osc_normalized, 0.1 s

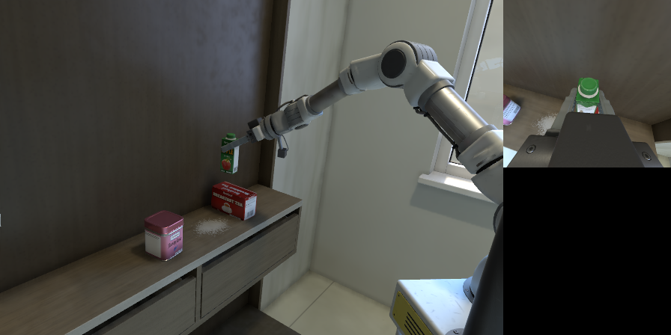R 677 424 219, 46 71 -53, 84 -54 0, 37. Camera -419 518 543, 93 -14 -33, -13 -99 7

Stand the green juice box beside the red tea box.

[0.099, -0.108, -0.026, -0.008, -0.010, -0.062, 0.21]
